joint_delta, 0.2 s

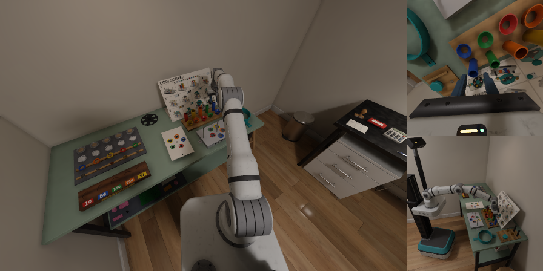R joints 5 67 41 2 61 -7, 849 -58 120, 20 1 -98, -3 100 0, 38. Torso joints 522. Base. Camera 0 139 748, 63 -9 -77, -14 -99 0

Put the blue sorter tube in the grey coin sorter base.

R499506490500502501500
